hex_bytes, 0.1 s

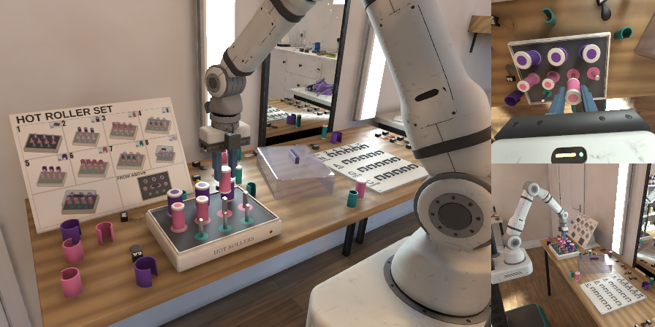R -39 375 759, 0 100 0, 84 0 54, 28. Base. Camera 533, 1 41 91, 100 -3 0

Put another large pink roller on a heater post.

8017FC85080D81B7FDD4F800800800
